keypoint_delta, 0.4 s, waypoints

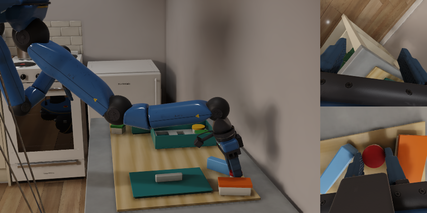R 241 573 1197, 30 95 4, 15 0 -99, 41. L -410 501 1947, 23 93 28, 70 -36 62, 94. Base. Camera 627, 0 28 96, 100 1 0

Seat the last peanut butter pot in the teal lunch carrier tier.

R501499500497500510500500490 L501500500500500500500500500 B500500500
